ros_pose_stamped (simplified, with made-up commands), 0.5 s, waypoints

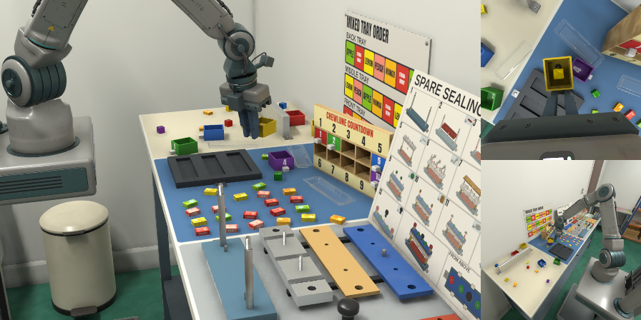R 534 -99 89, 17 14 -98, 61 -79 -1, 13. Base. Camera 206 -1472 558, 20 91 -36, 97 -22 -3
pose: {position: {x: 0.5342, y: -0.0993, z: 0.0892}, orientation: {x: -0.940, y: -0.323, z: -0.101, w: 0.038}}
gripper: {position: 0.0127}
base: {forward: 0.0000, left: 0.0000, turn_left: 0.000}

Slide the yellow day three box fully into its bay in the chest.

pose: {position: {x: 0.6179, y: -0.2802, z: 0.0899}, orientation: {x: -0.984, y: -0.143, z: -0.108, w: 0.015}}
gripper: {position: 0.0067}
